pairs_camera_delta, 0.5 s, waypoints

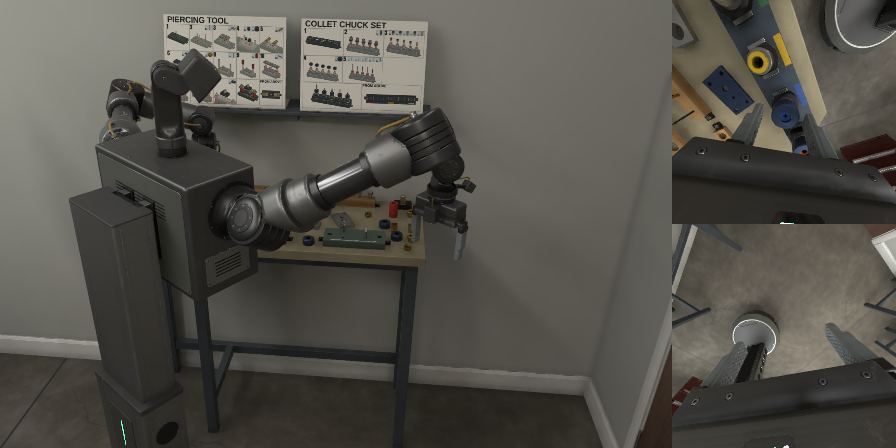R 237 50 1458, -1 89 46, 73 32 -60, 110. L -426 -75 2084, -1 89 46, -68 33 -65, 55. Base. Camera 1032, 1 -89 -46

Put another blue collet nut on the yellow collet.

R: position x=+1 y=+0 z=+0 | L: position x=+134 y=+0 z=-23 rotation rx=+0.1 ry=-27.1 rz=-13.9 | base forward=+0 left=+0 turn_left=+0.0
